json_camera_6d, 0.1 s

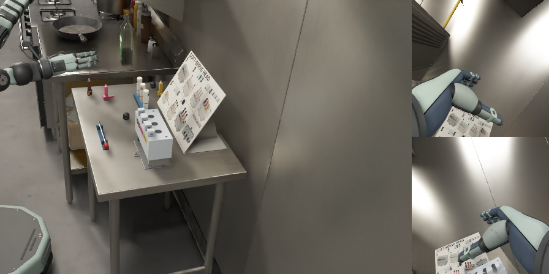R -400 -262 1468, 39 -34 86, 91 -2 -42, 81, tips 13 -10 103, 18 89 104, 3 90 105, -11 90 102. L -420 -667 1756, 71 46 -54, -71 46 -54, 81, tips 13 10 103, 18 -89 104, 3 -89 105, -11 -90 102. Base. Camera 1954, 10 -82 -56
{"right": {"position": [-0.400, -0.262, 1.468], "rotation": [-0.158, -0.941, -0.299, 0.906, -0.018, -0.422], "gripper": 0.081, "thumb": [0.013, -0.010, 0.103], "index": [0.018, 0.089, 0.104], "middle": [0.003, 0.090, 0.105], "ring": [-0.011, 0.090, 0.102]}, "left": {"position": [-0.420, -0.667, 1.756], "rotation": [0.001, -0.762, -0.648, -0.705, 0.459, -0.540], "gripper": 0.081, "thumb": [0.013, 0.010, 0.103], "index": [0.018, -0.089, 0.104], "middle": [0.003, -0.089, 0.105], "ring": [-0.011, -0.090, 0.102]}, "base": [0.000, 0.000, 0.000]}

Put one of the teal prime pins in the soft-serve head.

{"right": {"position": [-0.398, -0.261, 1.468], "rotation": [-0.159, -0.941, -0.300, 0.906, -0.018, -0.422], "gripper": 0.081, "thumb": [0.013, -0.010, 0.103], "index": [0.018, 0.089, 0.104], "middle": [0.003, 0.090, 0.105], "ring": [-0.011, 0.090, 0.102]}, "left": {"position": [-0.419, -0.667, 1.755], "rotation": [0.001, -0.761, -0.649, -0.705, 0.460, -0.540], "gripper": 0.081, "thumb": [0.013, 0.010, 0.103], "index": [0.018, -0.089, 0.104], "middle": [0.003, -0.089, 0.105], "ring": [-0.011, -0.090, 0.102]}, "base": [0.049, -0.011, 0.014]}
